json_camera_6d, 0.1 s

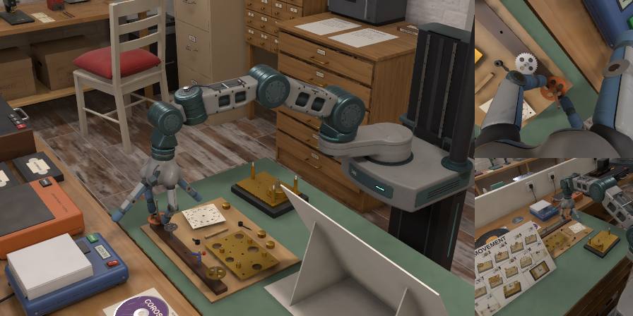R -205 142 1529, -11 92 38, -62 -36 69, 43, tips 0 -31 158, 124 0 138, 0 31 157, -124 0 138. Base. Camera 1725, -1 -88 -47
{"arm": {"position": [-0.205, 0.142, 1.529], "rotation": [-0.774, 0.159, -0.613, -0.623, -0.361, 0.694], "gripper": 0.043, "thumb": [0.000, -0.031, 0.158], "index": [0.124, 0.000, 0.138], "middle": [0.000, 0.031, 0.157], "ring": [-0.124, 0.000, 0.138]}, "base": [0.000, 0.000, 0.000]}

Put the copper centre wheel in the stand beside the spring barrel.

{"arm": {"position": [-0.205, 0.145, 1.530], "rotation": [-0.774, 0.157, -0.614, -0.624, -0.361, 0.694], "gripper": 0.043, "thumb": [0.000, -0.031, 0.157], "index": [0.124, 0.000, 0.138], "middle": [0.000, 0.031, 0.157], "ring": [-0.124, 0.000, 0.138]}, "base": [0.000, 0.000, 0.000]}
